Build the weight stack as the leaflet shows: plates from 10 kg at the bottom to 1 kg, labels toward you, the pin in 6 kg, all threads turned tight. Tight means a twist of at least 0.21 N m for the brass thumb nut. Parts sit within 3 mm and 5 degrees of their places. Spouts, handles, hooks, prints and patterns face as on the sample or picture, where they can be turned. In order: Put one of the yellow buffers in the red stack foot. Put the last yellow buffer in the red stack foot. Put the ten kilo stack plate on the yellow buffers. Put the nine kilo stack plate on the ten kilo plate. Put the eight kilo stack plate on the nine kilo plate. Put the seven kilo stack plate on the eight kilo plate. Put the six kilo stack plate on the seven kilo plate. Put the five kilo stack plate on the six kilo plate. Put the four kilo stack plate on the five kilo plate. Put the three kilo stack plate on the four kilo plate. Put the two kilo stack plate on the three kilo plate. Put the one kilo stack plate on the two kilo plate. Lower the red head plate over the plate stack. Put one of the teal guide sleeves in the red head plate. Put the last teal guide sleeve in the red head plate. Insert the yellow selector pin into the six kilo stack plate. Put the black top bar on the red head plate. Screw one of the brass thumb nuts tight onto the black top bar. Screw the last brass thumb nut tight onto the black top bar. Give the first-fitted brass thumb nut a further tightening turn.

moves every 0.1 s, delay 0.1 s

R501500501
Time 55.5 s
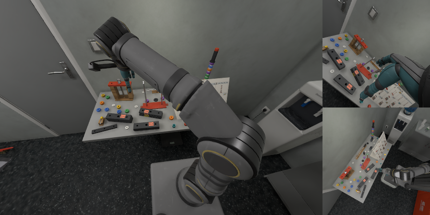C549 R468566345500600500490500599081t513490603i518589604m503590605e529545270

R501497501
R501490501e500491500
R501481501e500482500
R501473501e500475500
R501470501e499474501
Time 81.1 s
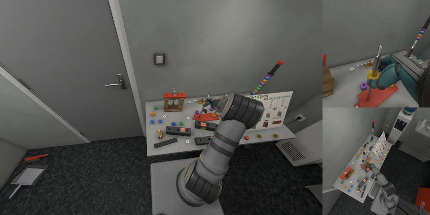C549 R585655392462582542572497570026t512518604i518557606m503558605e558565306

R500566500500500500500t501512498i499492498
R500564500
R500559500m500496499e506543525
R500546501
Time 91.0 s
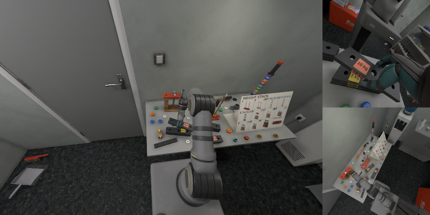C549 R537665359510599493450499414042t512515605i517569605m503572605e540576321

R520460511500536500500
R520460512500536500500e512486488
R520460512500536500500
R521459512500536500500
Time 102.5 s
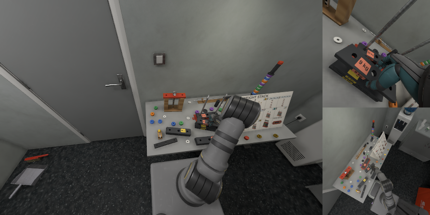C549 R596674366500600501528499596042t513514604i517567605m503570605e562564302

R507431492502489500500
R509431499500491501500
R511431505499492501500
R512432511499493500500
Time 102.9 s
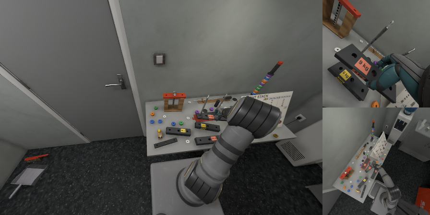C549 R599647363500600504514496599042t513514604i517567605m503570605e554553290

R512433517499494500500
R510438527499494500500
R508444537499494500500
R503458549499494500500
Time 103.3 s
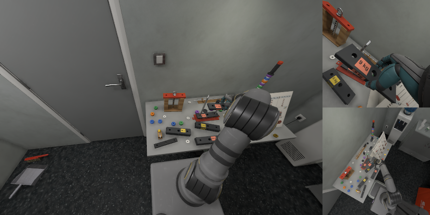C549 R603624370499600502506498600042t513514604i517567605m503570605e553553292

R499472556499495500500
R496489550500496499500
R496501538501497499500
R497507522
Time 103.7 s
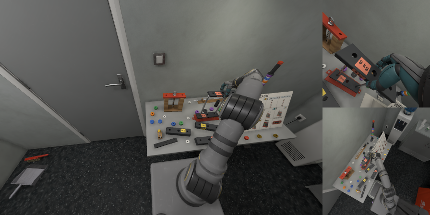C549 R603617388500600500500500600042t513514604i517567605m503570605e557562303

R498507511
R499503504
hold
R500497499t501534488m501487497
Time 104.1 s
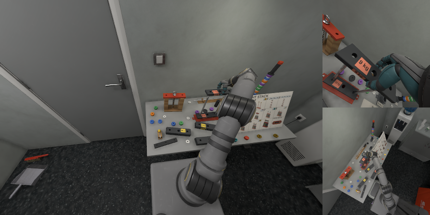C549 R602620393500600501499499600042t513514604i517567605m503570605e558564305

hold
R500496499500500500500
hold
hold
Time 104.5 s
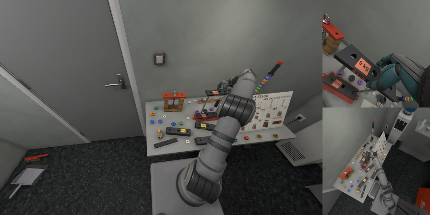C549 R603620393500600501499499600042t511514604i517567605m504571605e558564305

R499502500
R498508500500500499500
R498514500
R499515499t504534489i500476495m500486497
